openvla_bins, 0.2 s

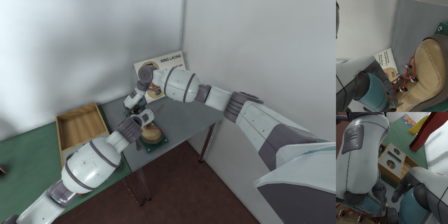R -181 9 814, 1 60 80, -87 41 -29, 5, tips 24 40 133, 27 76 135, 9 54 93. L -159 30 798, -47 -1 88, -76 51 -40, 0, tips 21 -48 153, 25 -67 155, 9 -56 79. Base. Head -23 45. Camera 1536, 0 -70 -71

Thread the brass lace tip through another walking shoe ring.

129 131 131 131 129 128 11 128 128 128 128 128 128 128 128 128 127 128 128 130 128 131 1 128 128 128 128 128 128 128 128 128 128 128 128 128 128
